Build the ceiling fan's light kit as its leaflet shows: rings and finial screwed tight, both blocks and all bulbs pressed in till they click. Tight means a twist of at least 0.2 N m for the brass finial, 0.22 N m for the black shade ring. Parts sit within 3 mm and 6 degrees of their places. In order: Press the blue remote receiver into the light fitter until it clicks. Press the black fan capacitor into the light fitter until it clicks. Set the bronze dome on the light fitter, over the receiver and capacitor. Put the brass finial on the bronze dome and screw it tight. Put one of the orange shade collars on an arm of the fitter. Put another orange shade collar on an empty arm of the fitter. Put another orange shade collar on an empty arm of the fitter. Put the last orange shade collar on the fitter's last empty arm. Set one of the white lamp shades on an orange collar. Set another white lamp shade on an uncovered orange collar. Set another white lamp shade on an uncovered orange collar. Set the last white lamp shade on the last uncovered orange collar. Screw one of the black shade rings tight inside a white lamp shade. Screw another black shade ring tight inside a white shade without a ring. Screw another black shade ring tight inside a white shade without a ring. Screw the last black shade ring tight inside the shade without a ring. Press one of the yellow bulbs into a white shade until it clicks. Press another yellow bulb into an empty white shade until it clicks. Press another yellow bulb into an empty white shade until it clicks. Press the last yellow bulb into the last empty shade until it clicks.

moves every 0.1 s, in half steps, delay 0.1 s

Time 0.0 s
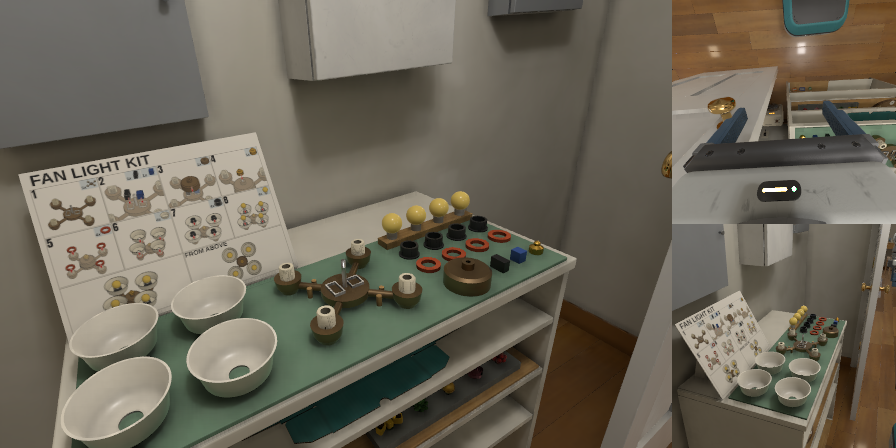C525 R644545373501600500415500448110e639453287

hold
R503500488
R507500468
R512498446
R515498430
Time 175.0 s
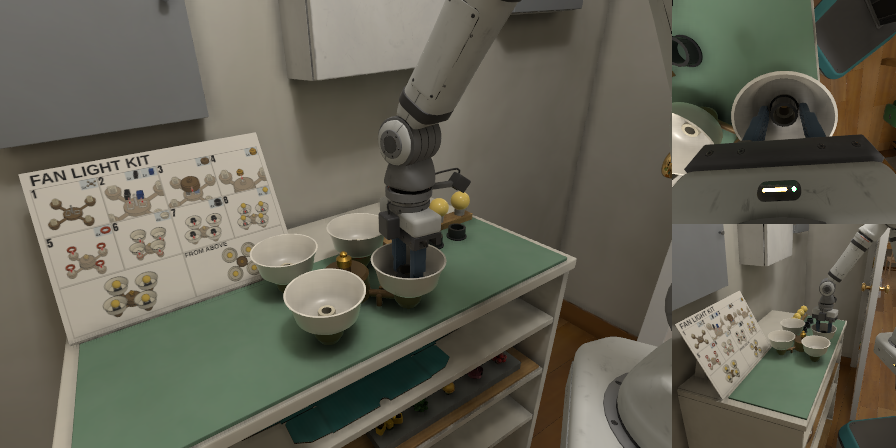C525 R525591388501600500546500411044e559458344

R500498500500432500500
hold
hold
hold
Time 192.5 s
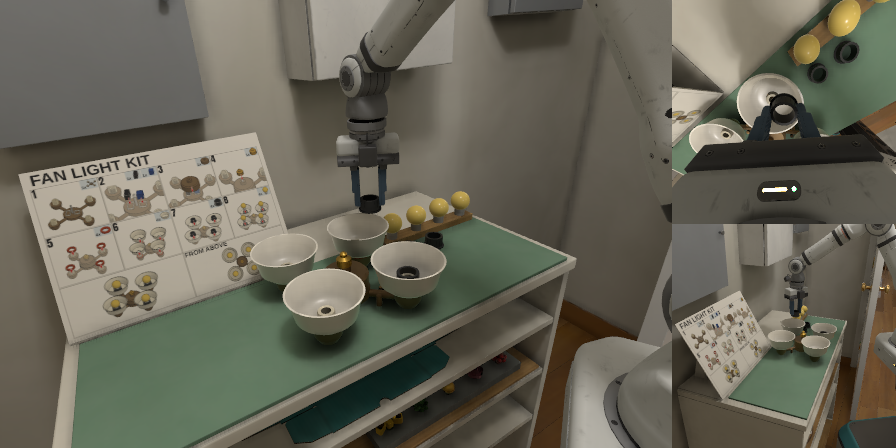C525 R511572424501600500600499502035e554466357

R485522494500474500500
R496522498
R500516500
R500510500500500500500
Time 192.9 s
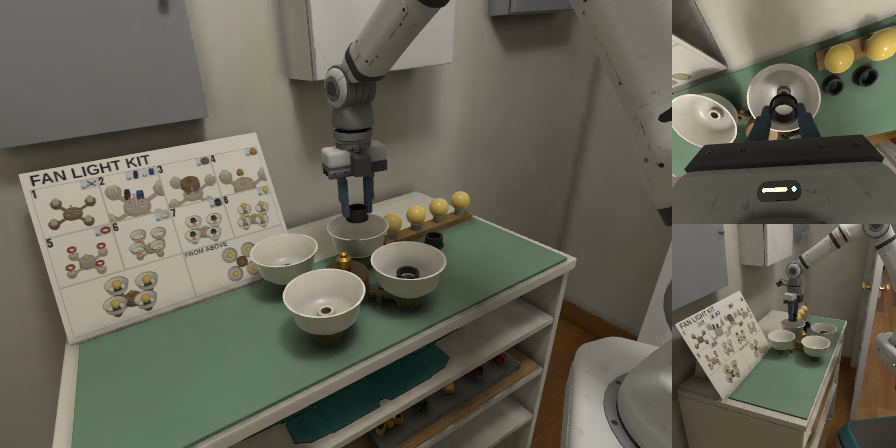C525 R506576422501600500596499529035e551467358

R500506500
R500504500
hold
hold
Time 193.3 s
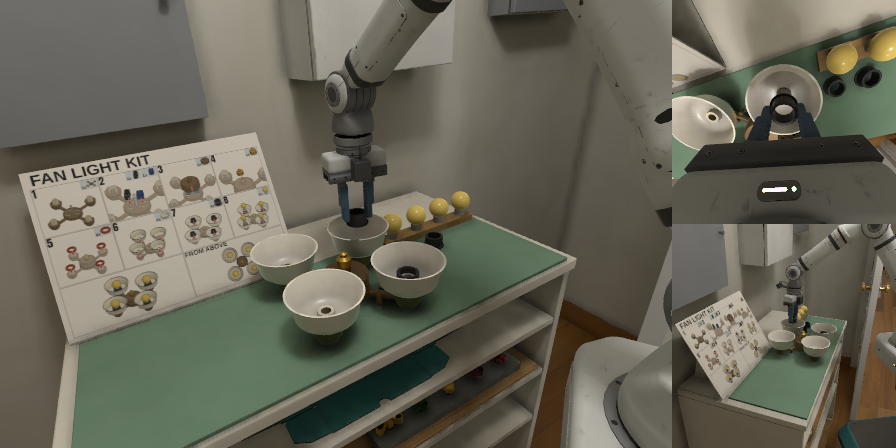C525 R506578422501600500596499529035e551468359

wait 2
R500518500
R500538500
R501544498502500501500
R503540499
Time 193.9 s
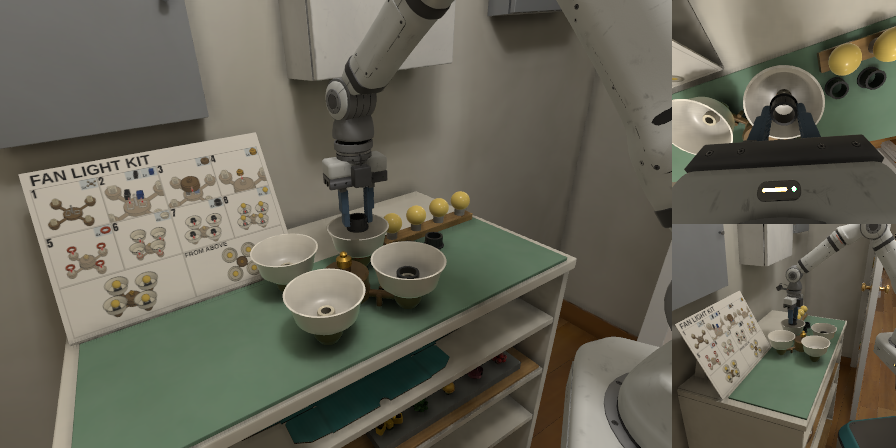C525 R506582422501600500596499529035e549469360

R503528499
R500520500
R500516500
R500512500
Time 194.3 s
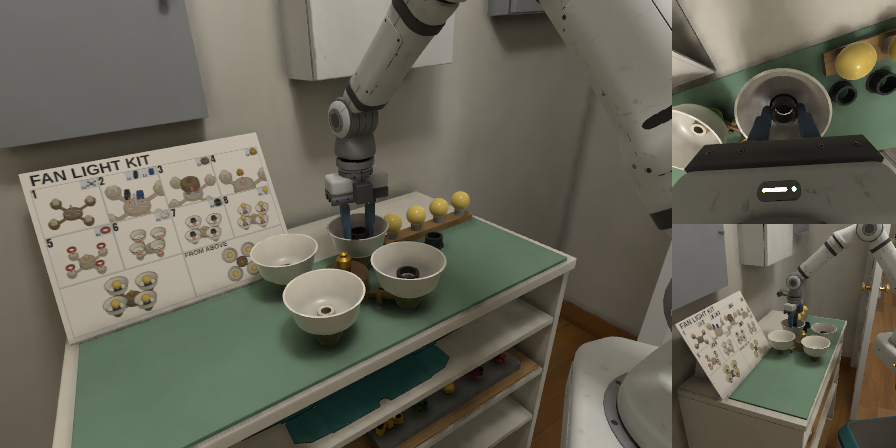C525 R506589422500600501596500529035e548471362

R500508500
hold
hold
R500502500500548500500
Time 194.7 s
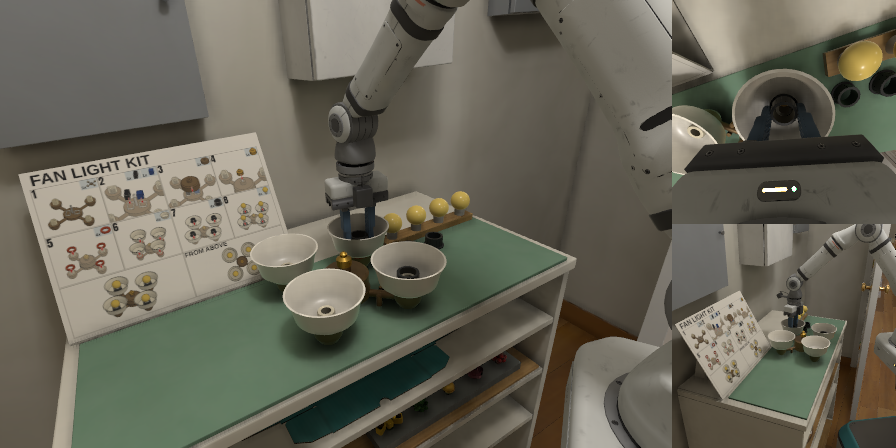C525 R506590422500600501596500530035e547472363

R500502500499598502500
R500502500499618502500
R499502502499618502500
R499502502499618502500
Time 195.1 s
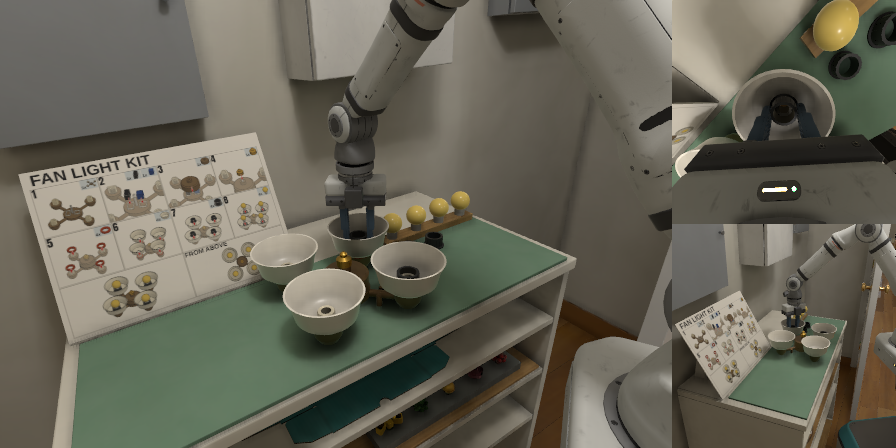C525 R506590422500600501596500474035e547472363

R499502502499620502500
R501502503499620502500
R501502503501620503500
R501502503501620503500
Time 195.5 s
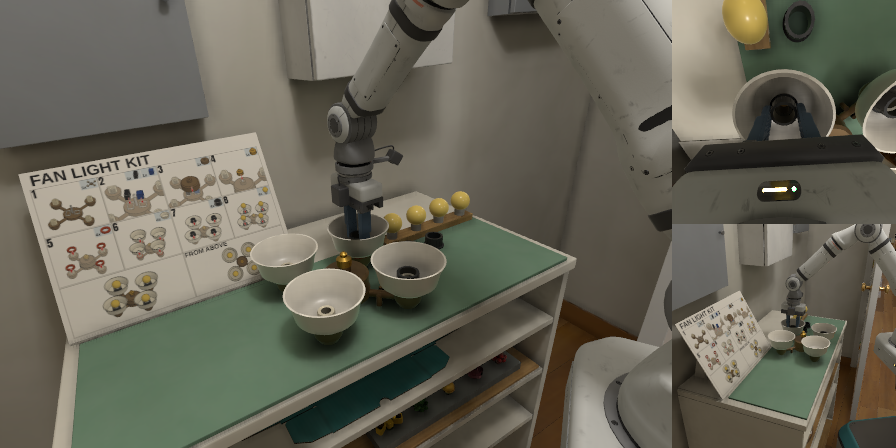C525 R506590422501600500541500409035e547472363

R501502503501620503500
R502502501499620502500
R502502501500620500500
R502502501500620500500
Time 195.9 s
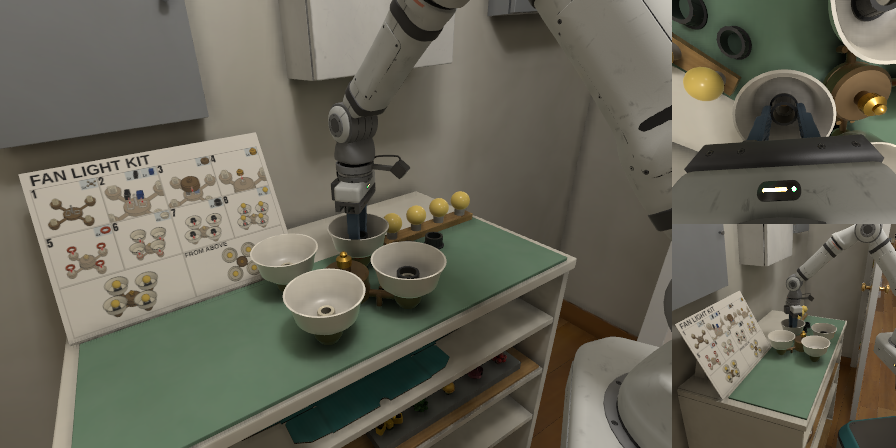C525 R506590422500600500456500410035e547472363

R502502501499618502500
R502502501499618502500
R502502501499620502500
R502502501499620502500
